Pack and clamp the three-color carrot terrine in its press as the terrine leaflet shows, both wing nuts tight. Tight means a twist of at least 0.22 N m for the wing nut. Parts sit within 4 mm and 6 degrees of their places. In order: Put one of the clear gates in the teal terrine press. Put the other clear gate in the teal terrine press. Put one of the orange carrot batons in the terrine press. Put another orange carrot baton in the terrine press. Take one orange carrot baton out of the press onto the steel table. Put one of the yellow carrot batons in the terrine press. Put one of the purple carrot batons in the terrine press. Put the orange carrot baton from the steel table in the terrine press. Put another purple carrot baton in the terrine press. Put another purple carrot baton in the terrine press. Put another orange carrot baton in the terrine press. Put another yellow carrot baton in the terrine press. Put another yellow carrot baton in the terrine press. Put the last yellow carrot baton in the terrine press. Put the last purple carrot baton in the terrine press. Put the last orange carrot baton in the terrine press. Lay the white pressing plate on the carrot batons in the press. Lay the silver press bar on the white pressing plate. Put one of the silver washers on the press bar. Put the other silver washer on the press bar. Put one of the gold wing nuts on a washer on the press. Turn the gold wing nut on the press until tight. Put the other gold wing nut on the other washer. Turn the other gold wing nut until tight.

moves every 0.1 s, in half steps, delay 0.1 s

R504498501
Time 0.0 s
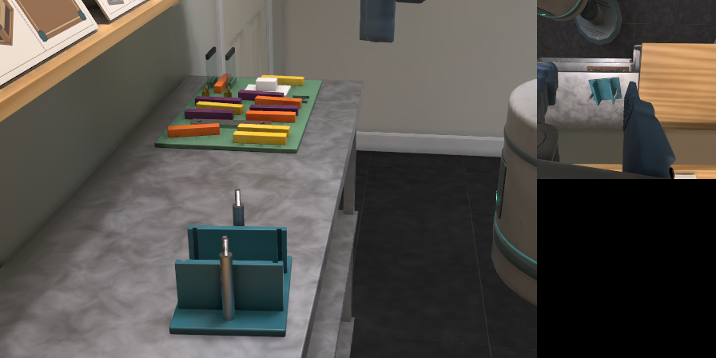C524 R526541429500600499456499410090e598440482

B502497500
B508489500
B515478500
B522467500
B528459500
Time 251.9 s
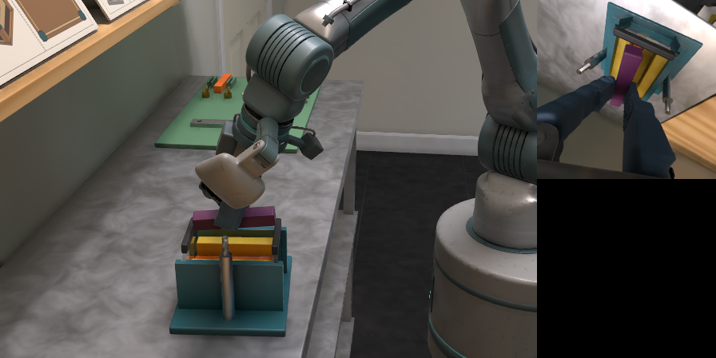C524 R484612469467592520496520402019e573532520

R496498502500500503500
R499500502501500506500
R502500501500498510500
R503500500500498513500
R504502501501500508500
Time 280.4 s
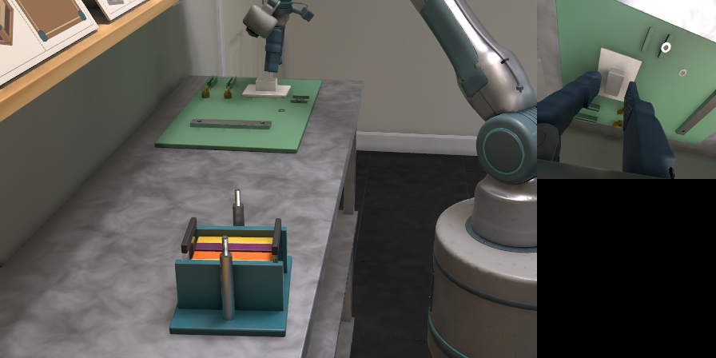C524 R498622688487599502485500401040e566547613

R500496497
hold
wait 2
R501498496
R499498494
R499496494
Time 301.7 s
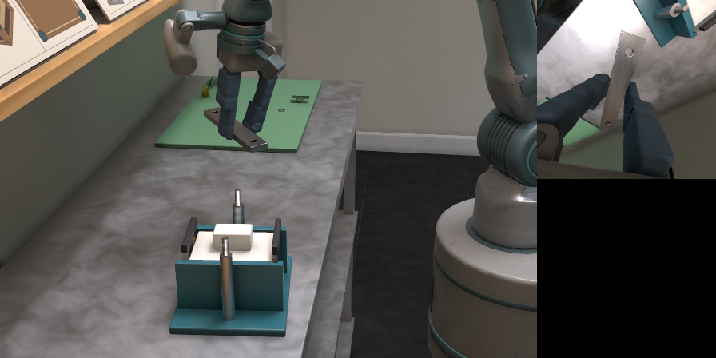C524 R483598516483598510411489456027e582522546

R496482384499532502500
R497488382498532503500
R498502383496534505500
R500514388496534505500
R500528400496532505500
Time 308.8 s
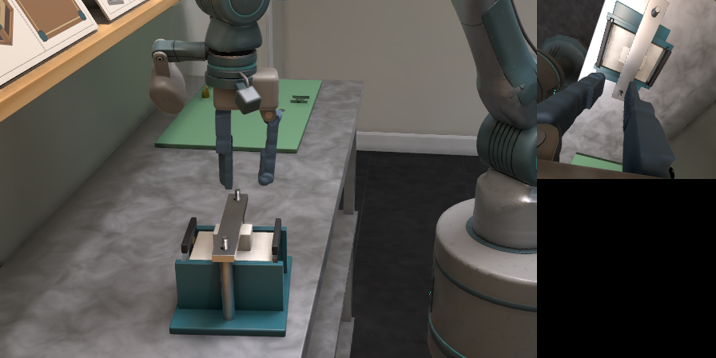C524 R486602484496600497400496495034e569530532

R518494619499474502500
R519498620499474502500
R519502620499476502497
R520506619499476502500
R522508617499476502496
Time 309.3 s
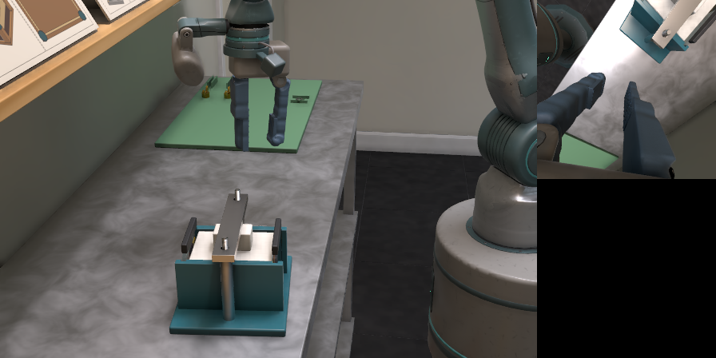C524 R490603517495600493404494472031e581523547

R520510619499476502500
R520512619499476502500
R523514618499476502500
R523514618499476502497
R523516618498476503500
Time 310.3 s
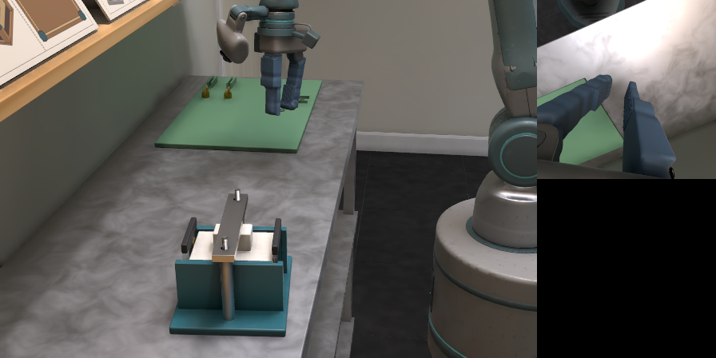C524 R501612581495599485428486432024e591520562

R520518619498476503500
R520520619499476504500
R522520617499476504500
R522520617499476504500
R520520619500476503500
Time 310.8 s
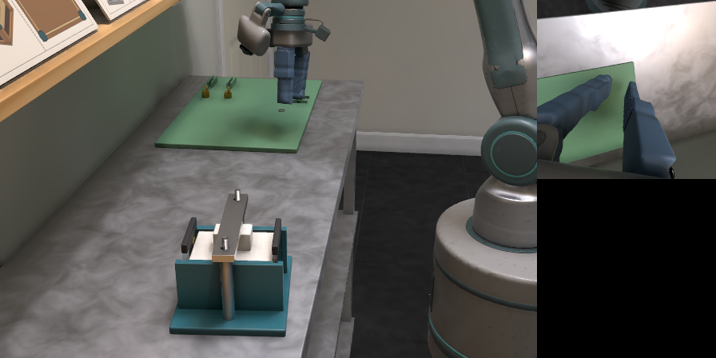C524 R506617613495598481446481418024e585522573

R520520616500478503500
R520522616499478504500
R522522617499476504500
R520522616499476504500
R519522615498478506500
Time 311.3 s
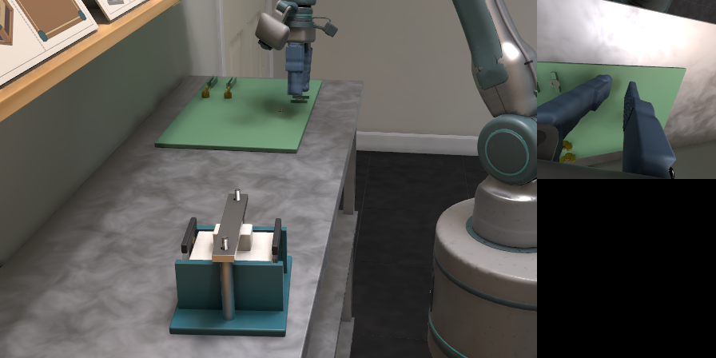C524 R512623645495597478466478409024e578530591

R518522606499480504500
R517520591499482504500
R513514564500486503500
R507508539500492500500
R502502517500496500500
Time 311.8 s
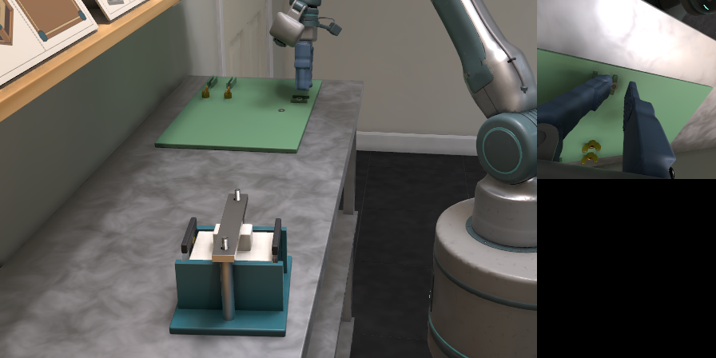C524 R516629669495597475483474405024e573541609

hold
R501498498
hold
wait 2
R499498494
R498498493
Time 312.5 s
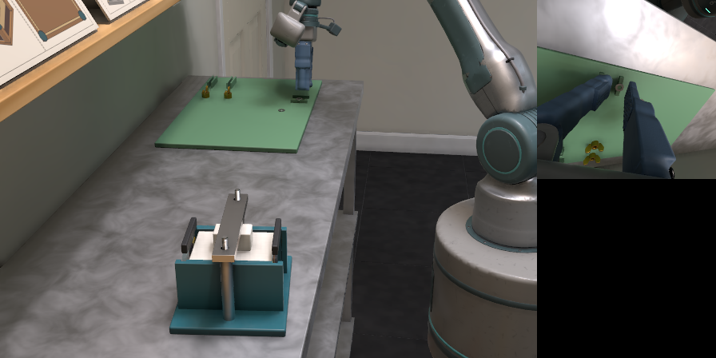C524 R516629671495597475484474405024e573543612

hold
hold
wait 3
R495506496502500501494
R491518495
R492524494503500500500
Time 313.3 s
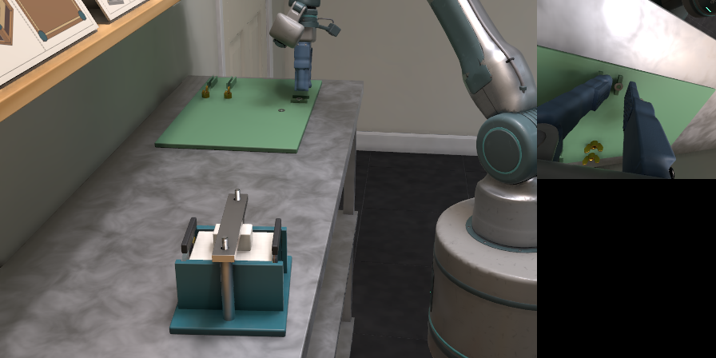C524 R516630670495597475484475405024e572543611

R495522496
R498516496
R500512497
R500510497
R501510498
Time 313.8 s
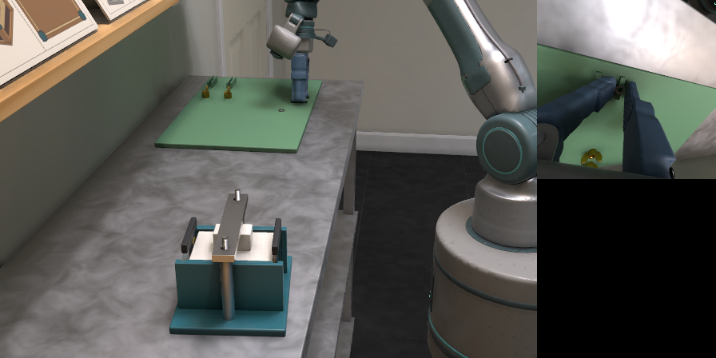C524 R514636670495597476484476404018e571544612

R501506498
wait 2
R501498498
R501494498
R503494500
R502494501500500500497
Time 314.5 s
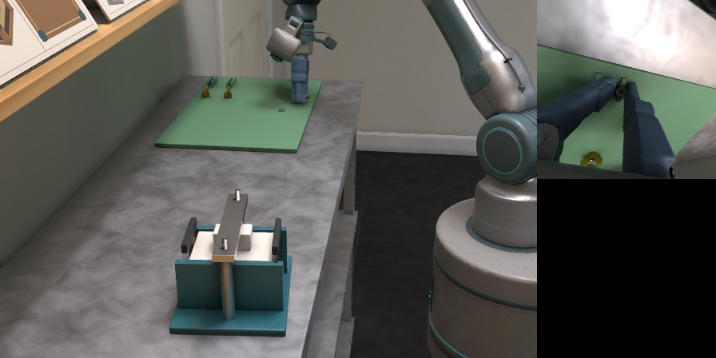C524 R514637670495597476484476404018e571544612

R502498501
R501500498
hold
R500500497
hold
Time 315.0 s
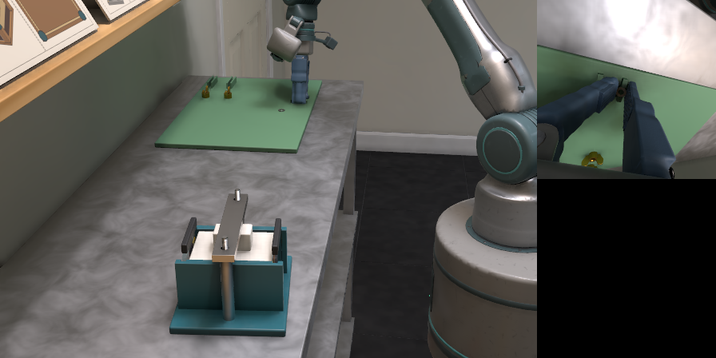C524 R514637670495597476484475404015e571544613

R501498498502500501497
hold
hold
hold
hold
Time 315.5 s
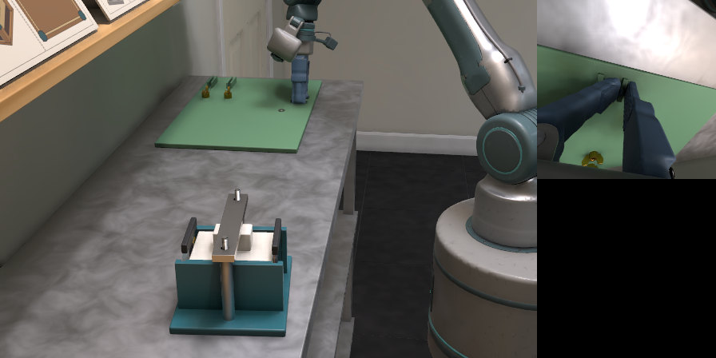C524 R514637670495597476484476404012e571544612

hold
R501498496500500500510
hold
hold
R502500501
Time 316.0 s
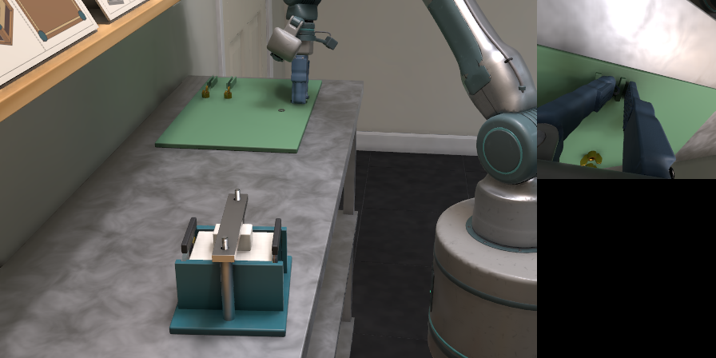C524 R514637670495597476484476404020e571544612

R502496501
R503488500
R506478499
R508468499500500500500
R508466499
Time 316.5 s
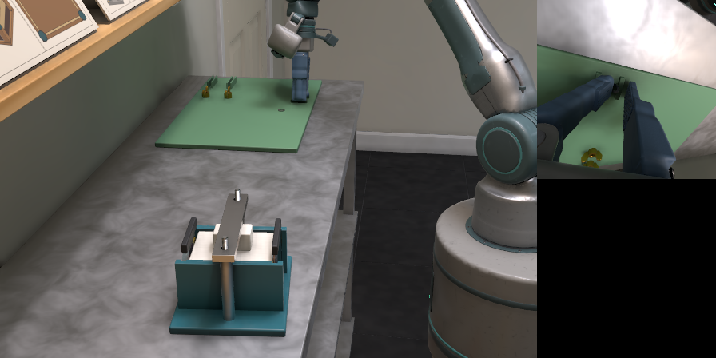C524 R515634670495597476484475404022e571544612

R507470498498500499500
R505478497
hold
R501496498
hold
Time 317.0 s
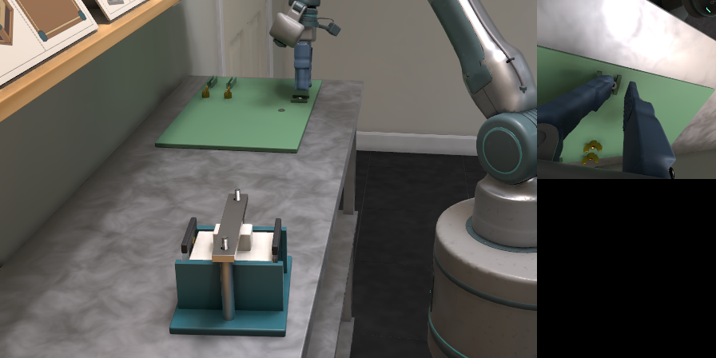C524 R516629670495597475484475405022e573542611

hold
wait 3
R504494501504494501500
R509490505509486502489
R516490512516472502500
R522494517520462503478
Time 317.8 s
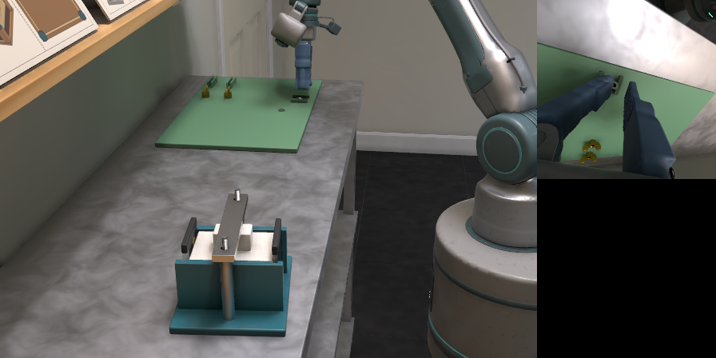C524 R517628671496597478489477403022e573541610

R522500520522460502500
R522504520521460499500
R516502515517470498500
R511502509511480499500
R506500502506490499500
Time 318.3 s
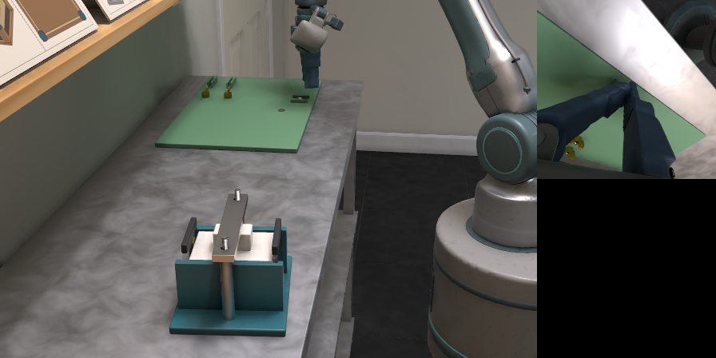C524 R522629676500600495522495403000e576537606

hold
hold
R501510498
R501522498
R501528498
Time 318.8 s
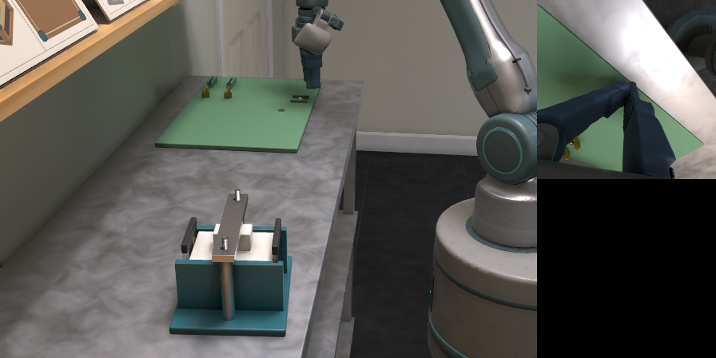C524 R523630677500600497527497404000e576537605

R500528497
R500522497
R500514497
R502504497
R502502497
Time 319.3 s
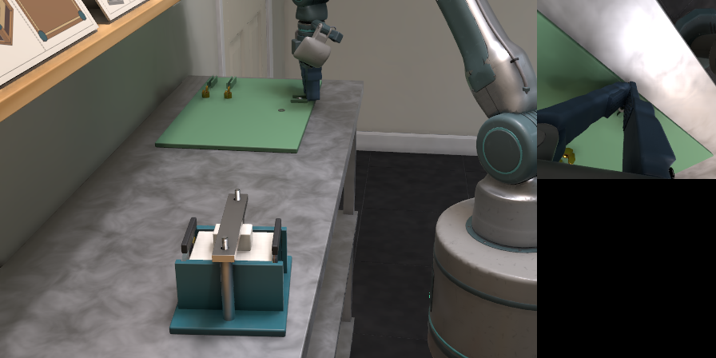C524 R522637677500600497527497404000e575539607

hold
hold
R497498498
R493496499
R484496500
R482496501
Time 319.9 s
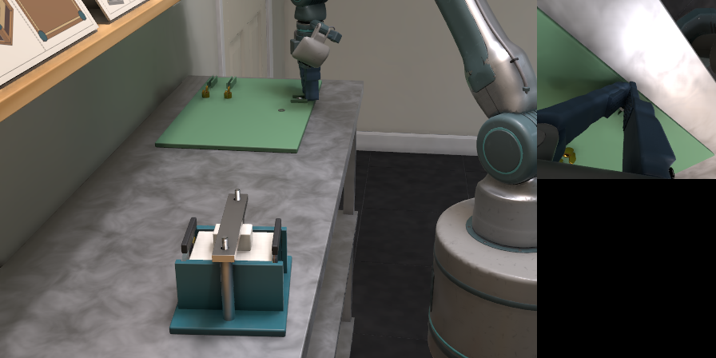C524 R521637677500600497527497404000e574539607

R479496501
R479496501
R479498501
R482498501
R480496502
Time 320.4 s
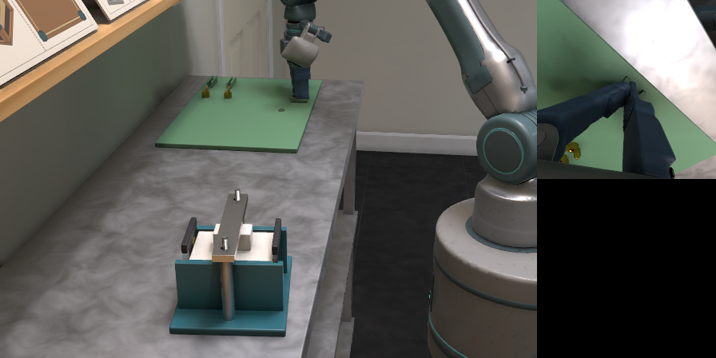C524 R515637678500600497527497404000e571542609

R479496501
R479498501
R480498499
R482496501
R486494502
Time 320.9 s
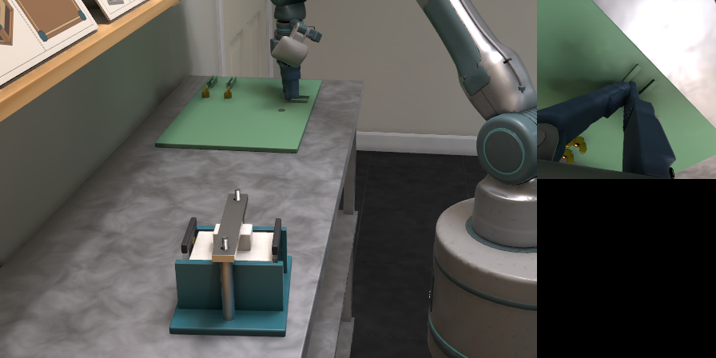C524 R510637679500600497527497404000e568545610

R494482501
R501472496500504500510
R499470492502514501509
R497476488502522501515
R496482486500528500500
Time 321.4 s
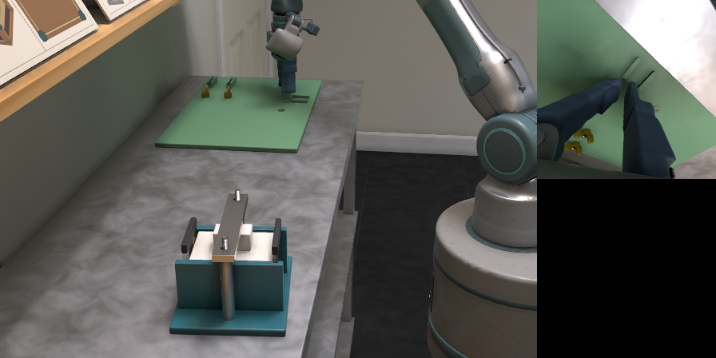C524 R508632679500600498520498402010e567544610

R494486485500530500512
R494486485500530500500
R494486485500530500506
R494486485500528500500
R494490488500524500500
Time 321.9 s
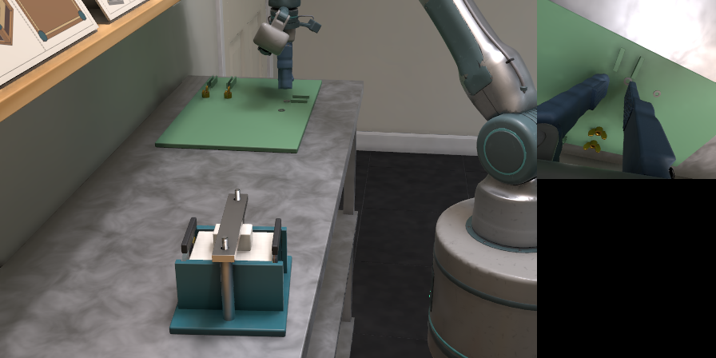C524 R506629675499600497492497400028e568542607

R499492492500514500500
R501496496
hold
hold
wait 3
R501496498504490498500
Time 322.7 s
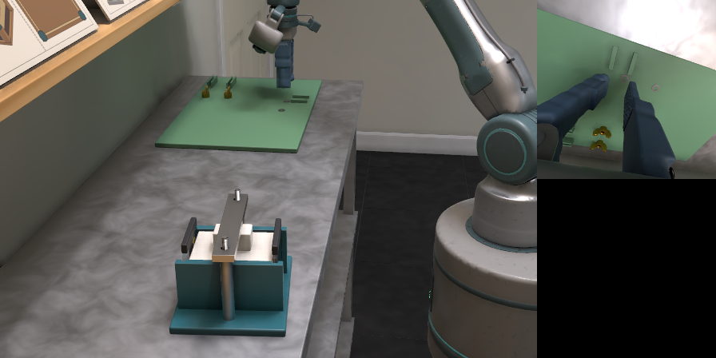C524 R506628674499600497483497401028e568542606

R503496500509478495500
R503496500516462490500
R502496501521448483500
R503494502524436476500
R505494504524430470500
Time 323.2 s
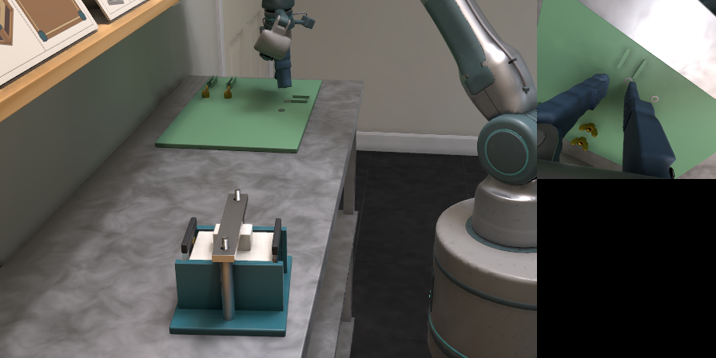C524 R506628675507599511517510402028e567540603

R505494504522428463500
R502494504520430459497
R503492502518432455500
R503490502516434451500
R503490502511436448500
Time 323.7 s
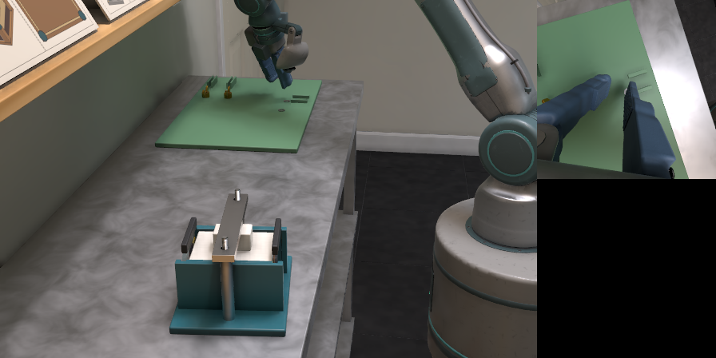C524 R507627676525588540577507437025e562539596

R503492502509440443500
R503492502508448445500
R502492501506458451500
R503494500503472464500
R503496500503482477500
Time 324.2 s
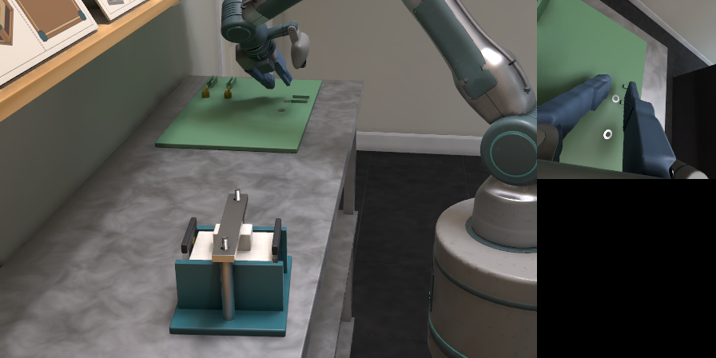C524 R507626677538569561592467480025e556541592

R503496500502492488500
hold
hold
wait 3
R503498500
hold
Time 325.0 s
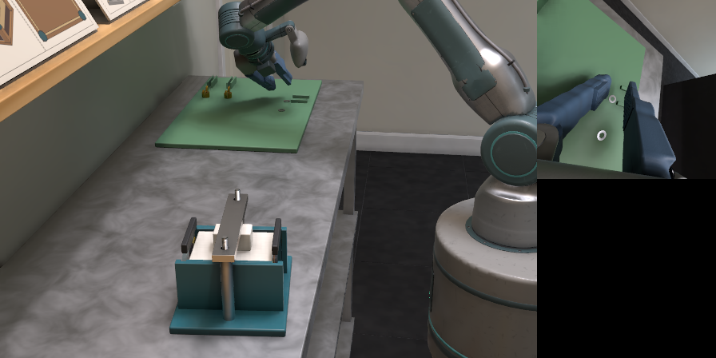C524 R507625678540566564590460485025e555542591

hold
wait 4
R501498498500500500475
hold
hold
hold
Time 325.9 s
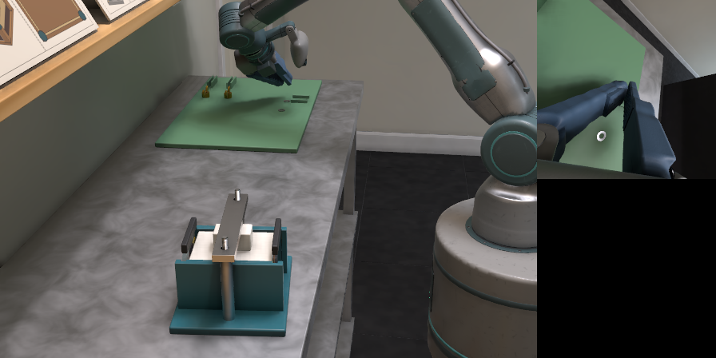C524 R507626678540566564590460485000e555542591

R501504498
R498514499500498500500
R497526500
R496532499500498500500
R496530499
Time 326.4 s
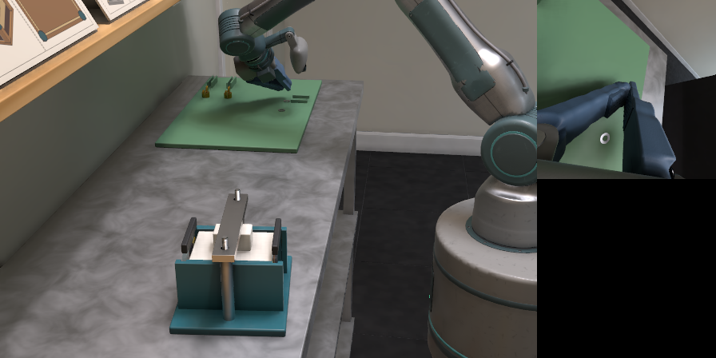C524 R507630678539566564590460486000e554543592

R498520499
R501514498
R502510497
R501508498
hold
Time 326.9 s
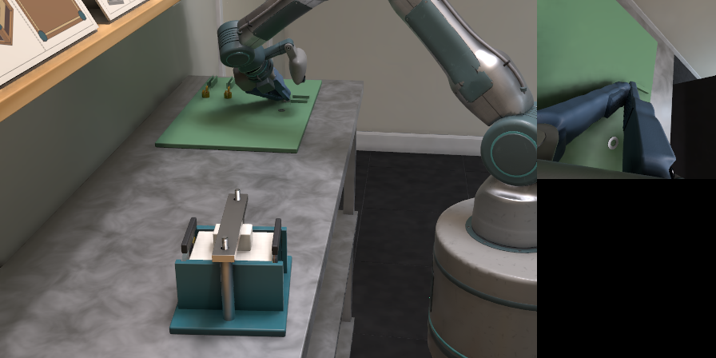C524 R506635678539566565591460486000e552545593

hold
R499502494
R496498489
R489498478
R484498472
R484498469
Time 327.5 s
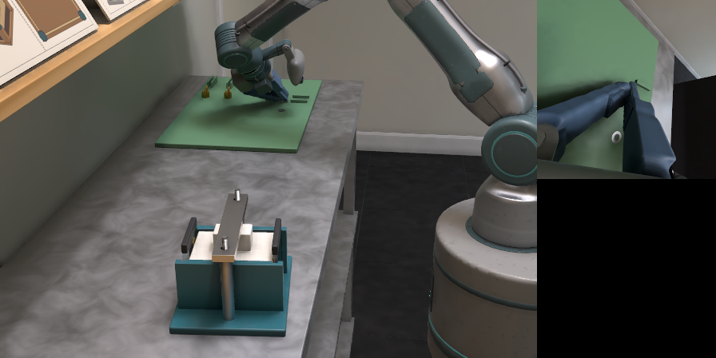C524 R505635675539566564590460486000e551545592

R487498472500500500500
R502498478
R517498485
R529498490
R532498495
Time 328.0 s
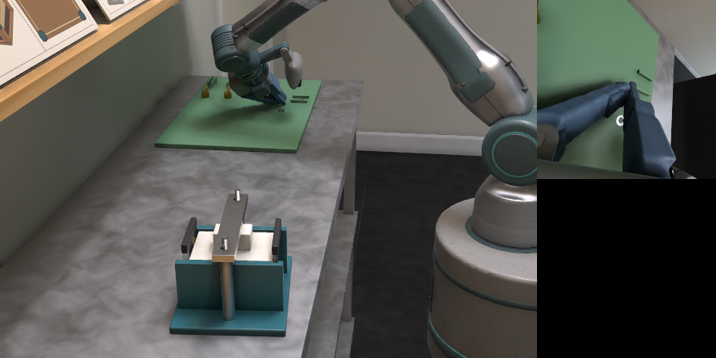C524 R505635670539565565590460486000e551544589

R534498499
R534498499
R525494497
R514488498
R507480498499502504500
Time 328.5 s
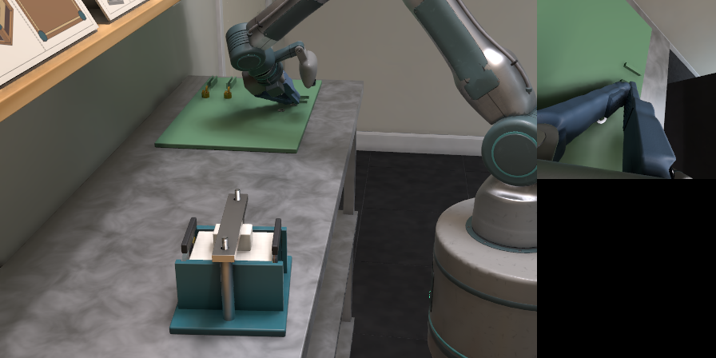C524 R512634669539566564591460486000e556540588

R502476497500508510500
R502472494498518522500
R502476494497528533510
R508478493494542546507
R508480493492556555514
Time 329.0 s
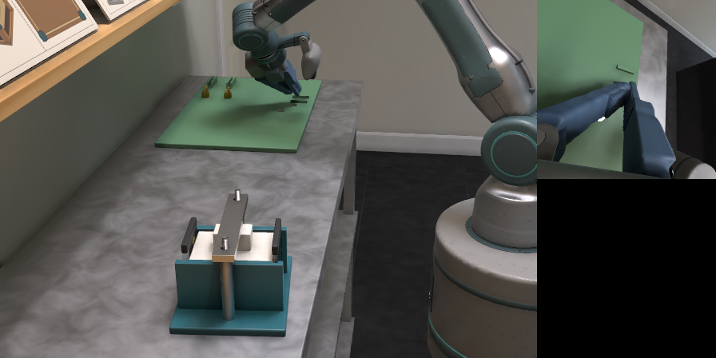C524 R512629668535574557593478471000e561537587

R506486492491564557500
R505492491489568555519
R507496491484572552500
R507500491483574547505
R505506491479576542500
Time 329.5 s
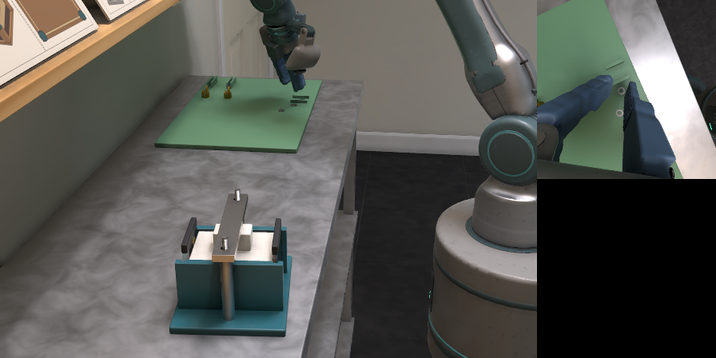C524 R514626667519594529559513420027e569533590

R505510491476576537500
R506510492475570528500
R506510492475562521500
R503508493480548515500
R502504494488530508500
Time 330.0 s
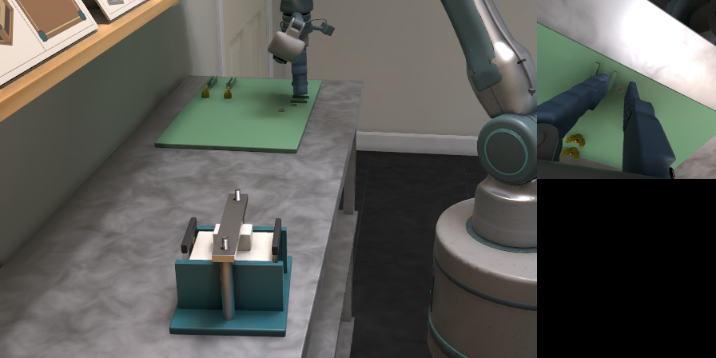C524 R515629665502600501494501400028e574534597

R501500496495514503500
hold
hold
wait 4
R501498496500500500481
hold
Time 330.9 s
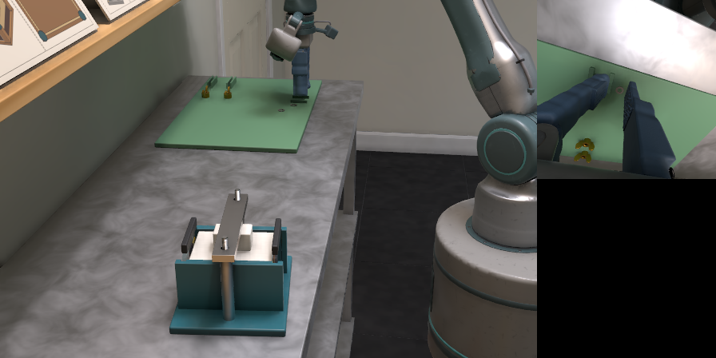C524 R515630665499600496485496401028e574534599

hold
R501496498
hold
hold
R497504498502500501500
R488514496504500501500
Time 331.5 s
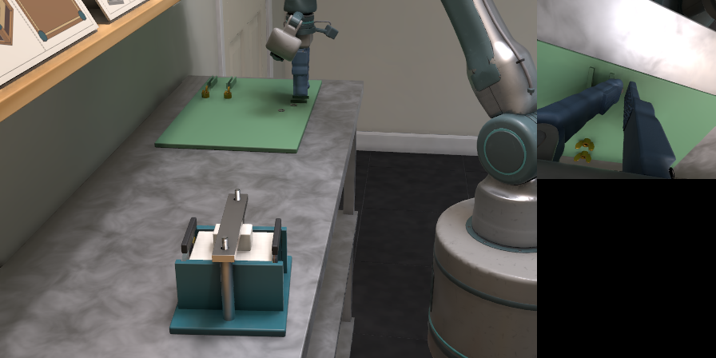C524 R515630665499600496485496401008e574534599

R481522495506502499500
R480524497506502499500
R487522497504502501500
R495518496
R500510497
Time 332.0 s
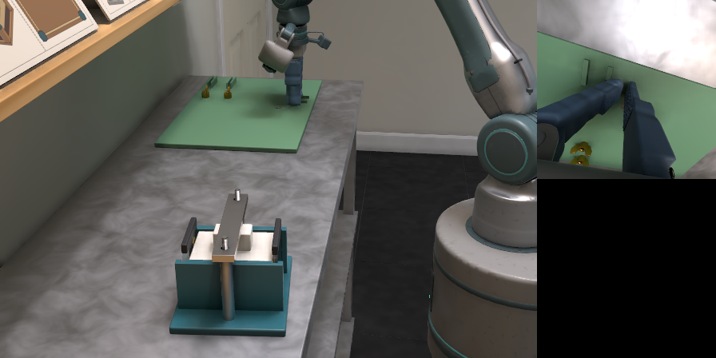C524 R511636665499600500484500401008e572536600

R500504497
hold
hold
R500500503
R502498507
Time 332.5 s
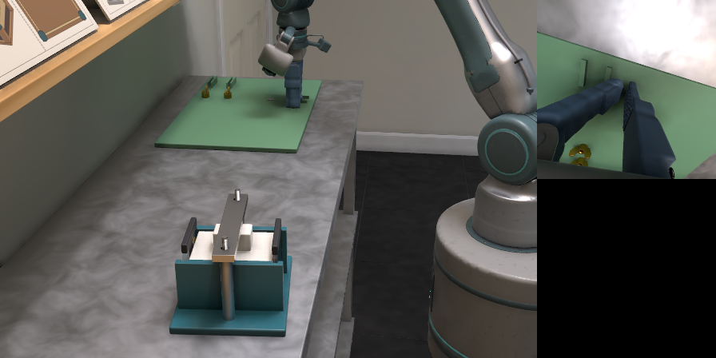C524 R511637664499600500483500401008e571536600

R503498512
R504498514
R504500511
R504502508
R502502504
